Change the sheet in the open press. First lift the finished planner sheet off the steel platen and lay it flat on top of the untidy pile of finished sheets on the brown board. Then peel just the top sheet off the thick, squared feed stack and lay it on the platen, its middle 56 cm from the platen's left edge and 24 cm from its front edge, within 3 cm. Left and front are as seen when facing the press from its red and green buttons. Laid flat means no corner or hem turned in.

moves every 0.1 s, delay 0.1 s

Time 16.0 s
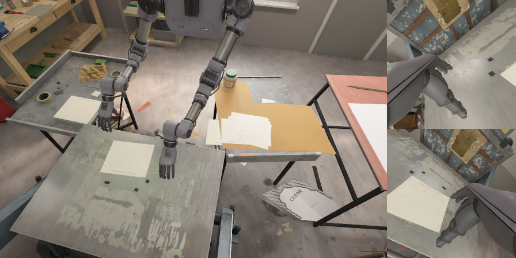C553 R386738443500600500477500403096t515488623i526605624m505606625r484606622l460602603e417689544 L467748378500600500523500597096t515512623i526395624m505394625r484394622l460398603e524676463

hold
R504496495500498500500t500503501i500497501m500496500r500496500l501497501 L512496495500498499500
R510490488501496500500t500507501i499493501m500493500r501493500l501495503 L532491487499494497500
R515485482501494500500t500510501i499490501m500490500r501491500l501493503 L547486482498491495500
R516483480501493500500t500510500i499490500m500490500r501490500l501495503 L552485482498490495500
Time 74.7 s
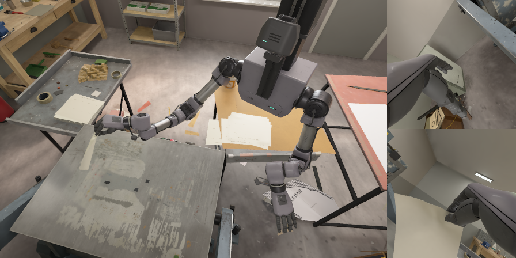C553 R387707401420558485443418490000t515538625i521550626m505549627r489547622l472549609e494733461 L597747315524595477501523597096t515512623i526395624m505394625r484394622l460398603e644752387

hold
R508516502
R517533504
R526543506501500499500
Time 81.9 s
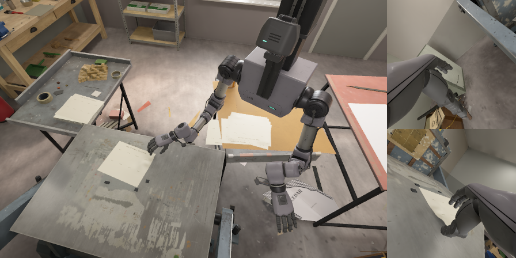C553 R446776416451584477423446465060t515509624i524584625m505584625r486585621l464585609e540754497 L597747315524595477501523597096t515512623i526395624m505394625r484394622l460398603e644752387

R485481496506504486500
R477488495506505487500
R468497494505506488500
R462504494504506488500
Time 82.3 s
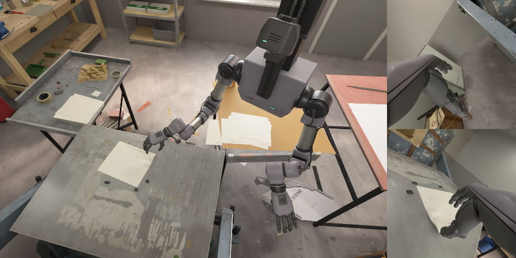C553 R442768415468594487413465466062t515508624i524585625m505585625r486586621l464586609e530754489 L597747315524595477501523597096t515512623i526395624m505394625r484394622l460398603e644752387

R457508494503506489500
R457509494503506490500
R457510493503506490500
R456510492503506489500
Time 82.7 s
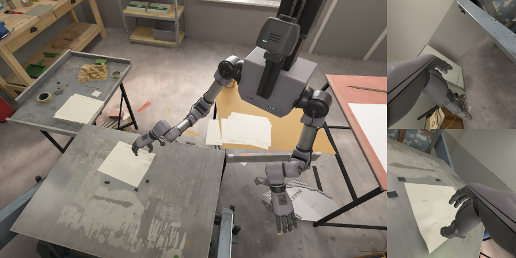C553 R426771412483598494406482472062t515508624i524585625m505585625r486586621l464586609e514748478 L597747315523595477501523597096t515512623i526395624m505394625r484394622l460398603e644752387

R456510492503506489500
R460508494503506491500
R475505496502504494500
R491502499
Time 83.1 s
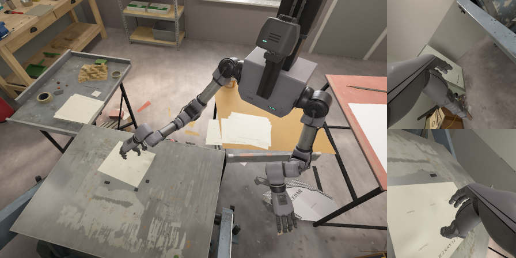C553 R409775409499600499402498480062t515508624i524585625m505585625r486586621l464586609e499738462 L597747315524594477501523597096t515512623i526395624m505394625r484394622l460398603e644752388

hold
hold
R500512499500500502500
R499523499
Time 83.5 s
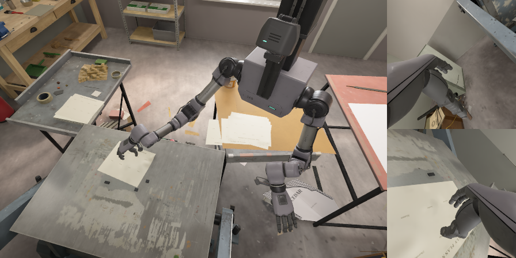C553 R407776409501600500402501481062t515508624i524585625m505585625r486586621l464586609e497735460 L597747315524595477501523597096t515512623i526395624m505394625r484394622l460398603e644752387

R501525500500500501500
R500517500
R499512499
R500509499
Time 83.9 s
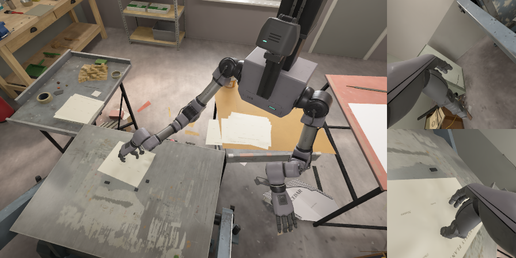C553 R406785409499600500402499481062t515508624i524585625m505585625r486586621l464586609e499736459 L597747315524595477501523597096t515512623i526395624m505394625r484394622l460398603e644752387

R500505499
hold
R501503501
hold
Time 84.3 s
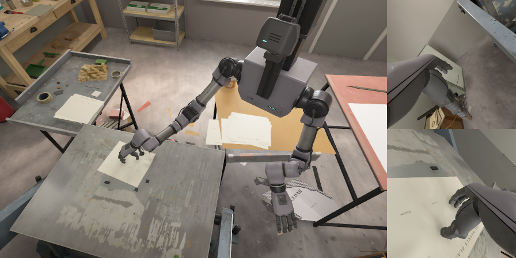C553 R406786408499600499402499481063t514507624i524585625m505585625r486586621l464586609e499736458 L597747315524595477501523597096t515512623i526395624m505394625r484394622l460398603e644752387

hold
R502503500t501502501
R502503499500499501500
R502503497500497501500t502502501
R503503495500494500500
R504503492500492500500
R504503491500492501500t502502500
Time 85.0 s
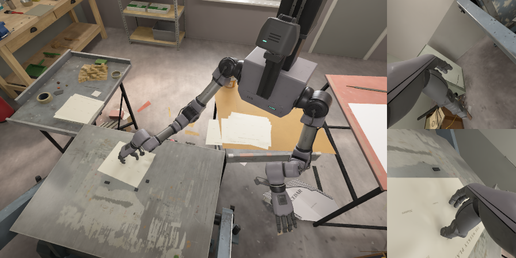C553 R406786407499600500403499475062t514508625i524585625m505585625r486586621l464586609e499736458 L597747315524595477501523597096t515512623i526395624m505394625r484394622l460398603e644752387

R504503491500492501500t502502500
R504503493500493500500
hold
R502500499
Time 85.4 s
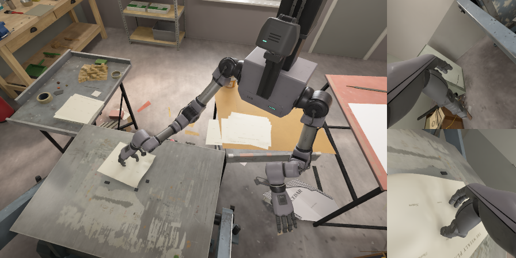C553 R407786404499600500406499465061t515509625i524585625m505585625r486586621l464586609e499736457 L597747315524595477501523597096t515512623i526395624m505394625r484394622l460398603e644752387

R502489500t502501500
R501475500
R499463500t499499499
R499462500
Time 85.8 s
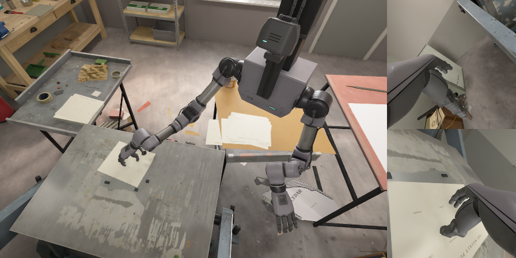C553 R408782403499600500406499465060t517509625i524585625m505585625r486586621l464586609e498736458 L597747315524595477501523597096t515512623i526395624m505394625r484394622l460398603e644752387

R500475500t499499500
R500491500
hold
hold
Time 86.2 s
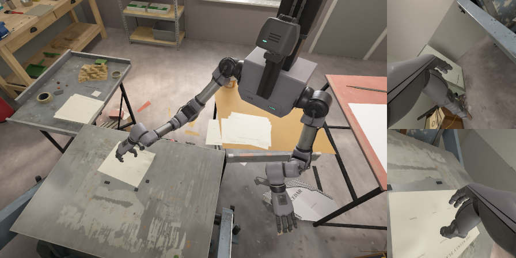C553 R408771403499600500406499465062t515508624i524585625m505585625r486586621l464586609e497735459 L597747315524595477501523597096t515512623i526395624m505394625r484394622l460398603e644752387

hold
hold
R491514504501501497500
R483527508502502493500
R482530509502502493500
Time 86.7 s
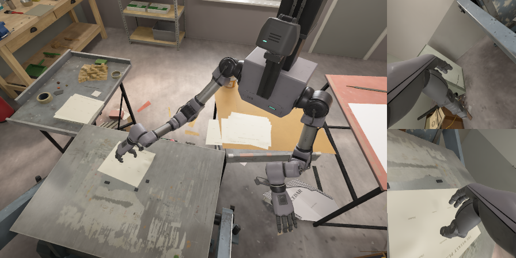C553 R406775405502600501406502466062t515508624i524585625m505585625r486586621l464586609e496734458 L597747315524595477501523597096t515512623i526395624m505394625r484394622l460398603e644752387

R486525506502501495500
R494521503
R499514501
R501508500
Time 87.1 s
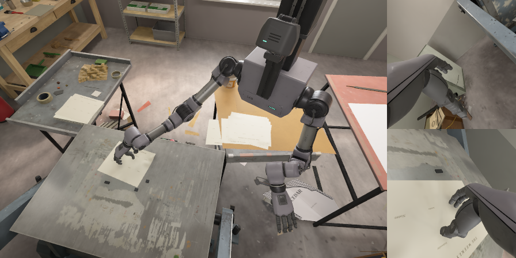C553 R401785407508600503406509467062t515508624i524585625m505585625r486586621l464586609e491727452 L597747315524595477501523597096t515512623i526395624m505394625r484394622l460398603e644752387

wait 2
R501502501
Ri500501501m500501501
R501502499
R502502498500498499500
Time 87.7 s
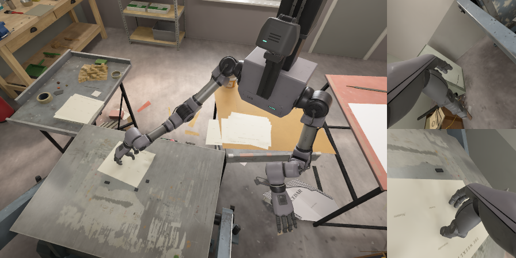C553 R401785407507600503406508467061t515508624i524585626m505585625r486586621l464586609e491727452 L597747315524595477501523597096t515512623i526395624m505394625r484394622l460398603e644752387

R503502495500496499500m500502500
R504502493500495499500
R504502491500494499500
R504502491501493499500
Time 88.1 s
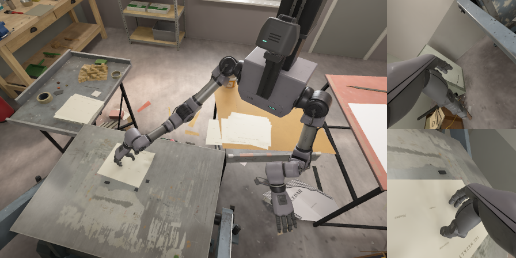C553 R401785404507600503408508461062t515508624i524586626m505586625r486586621l464586609e491726451 L597747315524595477501523597096t515512623i526395624m505394625r484394622l460398603e644752387

R504502492501493499500i500501499
R504502492500493499500m500499500
R503502495
R502502498i500499500
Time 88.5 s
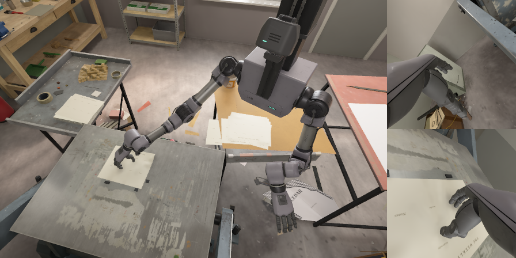C553 R402785401507600504412508454062t515508624i524586625m505585625r486586621l464586609e491725449 L597747315524595477501523597096t515512623i526395624m505394625r484394622l460398603e644752387

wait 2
Rm500501501
hold
R501496500t500497500i500503500m500505501r500503500
R502485500t500493500i501507500m500510500r499507500l499503500
R504475502500500500500t500490500i501510500m500511500r499509500l499506499
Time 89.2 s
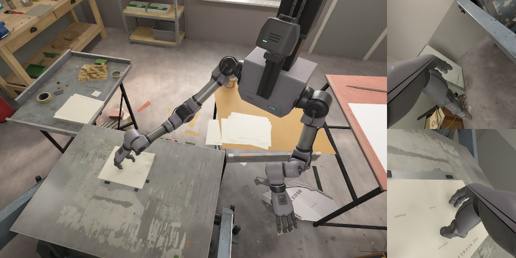C553 R403783401508600504412509453069t515505624i524589625m505590626r485589622l463587609e491725450 L597747315524595477501523597096t515512623i526395624m505394625r484394622l460398603e644752387

R510471507500500502500t500489500i501510500m500510499r499510500l498508497
R520471512499500503500t500489500i501508501m500509500r499510500l498509496
R531473516498500503500t500490499i501509500m500509500r499510500l498510495
R536473518498500504500i501506499
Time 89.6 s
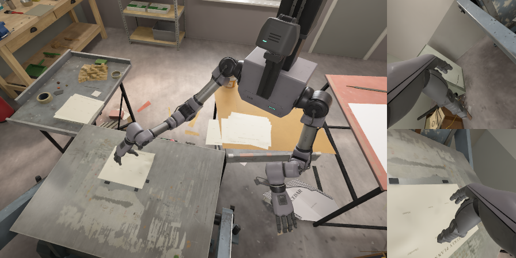C553 R410771405504600502412504454096t515491624i526602625m505603626r484603622l462596606e495734462 L597747315524595477501523597096t515512623i526395624m505394625r484394622l460398603e644752387

R538472519498500504500r500504500
R537472518497500504500
R537471519497499504500l499504498
R538472519498499504500
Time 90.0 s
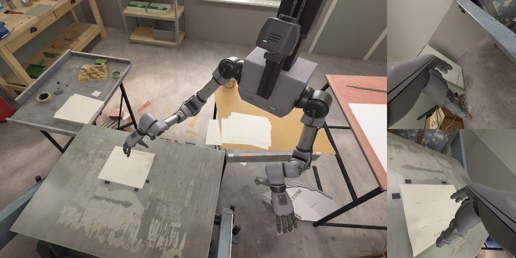C553 R423761412497600499411497454096t515488623i526605624m505606625r484607622l461599605e500740475 L597747315524595478501523597096t515512623i526395624m505394625r484394622l460398603e644752387

R537473518498500503500
R529479514498500502500
R515489507499500501500
R503497502
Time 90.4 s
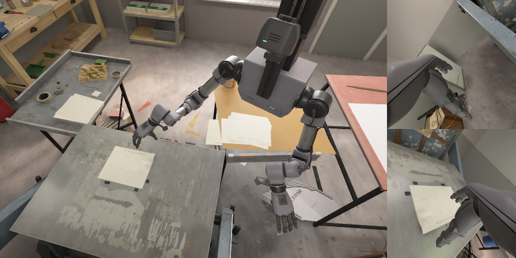C553 R436751419492600496412491454096t515488623i526605624m505606625r484607622l460602603e504742491 L597747316524595478501523597096t515512623i526395624m505394625r484394622l460398603e644752387

hold
hold
hold
hold
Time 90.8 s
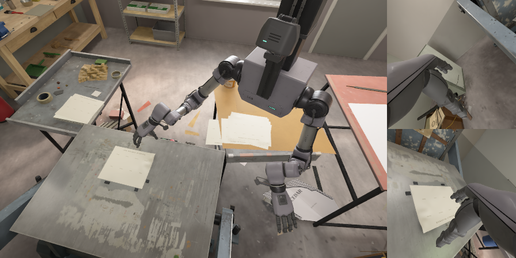C553 R436751419492600496412491454096t515488623i526605624m505606625r484607622l460602603e504742491 L597747315524595477501523597096t515512623i526395624m505394625r484394622l460398603e644752387

hold
hold
hold
hold
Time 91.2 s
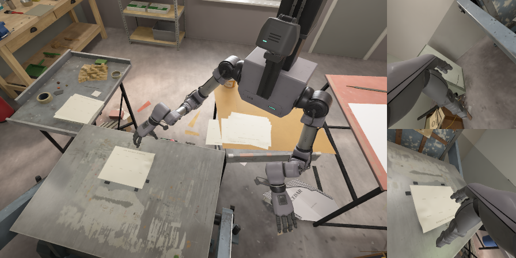C553 R436751418492600496412491454096t515488623i526605624m505606625r484607622l460602603e504742491 L597747315524595477501523597096t515512623i526395624m505394625r484394622l460398603e644752387

hold
hold
hold
hold
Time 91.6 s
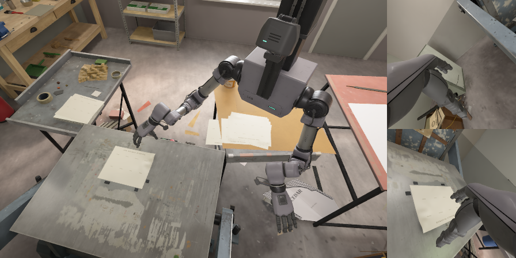C553 R436751418492600496412491454096t515488623i526605624m505606625r484607622l460602603e504742491 L597747315524595477501523597096t515512623i526395624m505394625r484394622l460398603e644752387

done
